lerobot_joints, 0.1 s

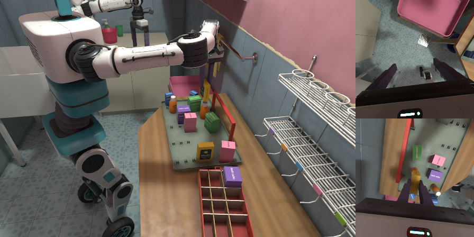R joints 104 46 -103 83 -81 87 151, 531 -288 197, 1 0 -100, -91 41 -1, 25. L joints 96 44 -85 85 -87 99 -138, 521 257 226, 0 0 -100, 0 -100 0, 128. Torso joints 388. Base. Camera -160 -888 687, 52 60 -61, 76 -65 2
{"right_j1.pos": 104.0, "right_j2.pos": 45.8, "right_j3.pos": -103.5, "right_j4.pos": 83.5, "right_j5.pos": -80.5, "right_j6.pos": 87.2, "right_j7.pos": 150.7, "right_grip.pos": 20, "left_j1.pos": 95.5, "left_j2.pos": 43.6, "left_j3.pos": -85.2, "left_j4.pos": 85.0, "left_j5.pos": -86.6, "left_j6.pos": 98.9, "left_j7.pos": -138.0, "left_grip.pos": 100, "t1.pos": 387.7, "forward.pos": 0.0, "left.pos": 0.0, "turn_left.pos": 0.0}

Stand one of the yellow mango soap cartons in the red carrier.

{"right_j1.pos": 106.8, "right_j2.pos": 55.7, "right_j3.pos": -105.9, "right_j4.pos": 94.1, "right_j5.pos": -80.7, "right_j6.pos": 87.5, "right_j7.pos": 153.2, "right_grip.pos": 16, "left_j1.pos": 95.5, "left_j2.pos": 43.6, "left_j3.pos": -85.2, "left_j4.pos": 85.2, "left_j5.pos": -86.7, "left_j6.pos": 98.9, "left_j7.pos": -137.9, "left_grip.pos": 100, "t1.pos": 388.0, "forward.pos": 0.0, "left.pos": 0.1, "turn_left.pos": 0.0}
